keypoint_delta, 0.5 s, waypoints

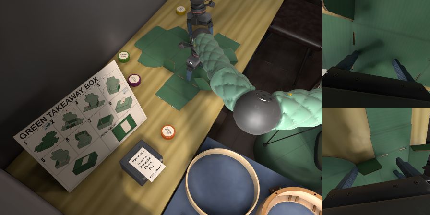R 196 908 1004, 16 95 -26, 75 -29 -60, 110. L 165 961 819, 0 100 0, 64 0 77, 99. Camera 976, 0 84 54, 100 0 0

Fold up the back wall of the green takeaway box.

R525467479500501500500500501 L502516501500504498494497492
